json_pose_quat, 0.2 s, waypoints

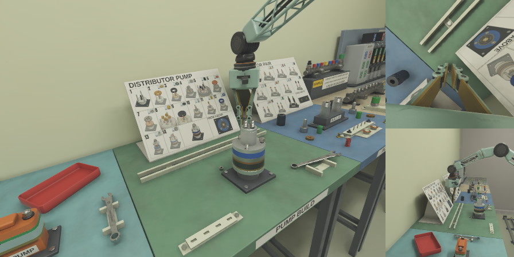R 604 -791 26, 0 0 -100, 97 -23 0, 11. Base. Camera 695 54 344, 17 -91 -37, -99 -15 -9
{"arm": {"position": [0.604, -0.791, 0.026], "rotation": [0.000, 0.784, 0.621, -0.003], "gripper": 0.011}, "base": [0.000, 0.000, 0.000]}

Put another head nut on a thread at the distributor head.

{"arm": {"position": [0.605, -0.790, 0.037], "gripper": 0.007}}
